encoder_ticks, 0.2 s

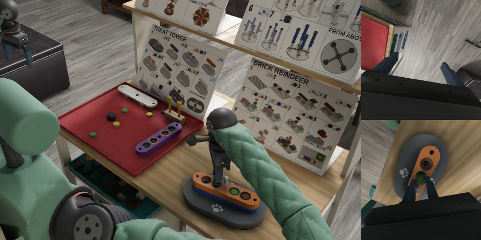R joints 130 81 -112 139 -73 97 -69, 464 -371 111, 0 0 -100, 80 60 0, 24. L joints 122 87 -92 119 107 -115 35, 517 551 226, 0 0 -100, 0 100 0, 110. Torso joints 454. Camera -339 -710 989, 68 40 -61, 52 -86 1
3526,2973,778,3635,1219,3154,1267,24,3438,3038,998,3399,3262,740,2450,110,454

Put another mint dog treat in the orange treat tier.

3514,2976,775,3637,1204,3145,1266,18,3438,3038,998,3399,3262,739,2450,110,454
